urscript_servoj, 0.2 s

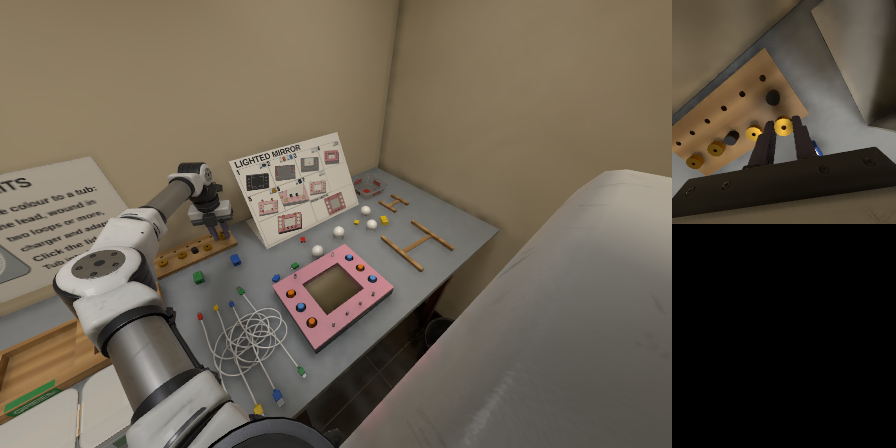R joints -19 97 100 55 79 86 -13, 905 -96 51, 0 0 -100, -38 -93 0, 23. Torso joints 574. Base. Head -38 40. Camera 237 -52 574, 60 -47 -65, -62 -79 0
servoj([-0.3257, 1.6941, 1.7433, 0.9560, 1.3741, 1.5010, -0.2235])
rq_move(201)
set_torso([0.574])
set_base([0.000, 0.000, 0.0000])
set_head([-0.6647, 0.7060])

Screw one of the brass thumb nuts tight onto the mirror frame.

servoj([-0.3588, 1.7406, 1.7259, 1.0430, 1.3498, 1.5235, -0.3636])
rq_move(224)
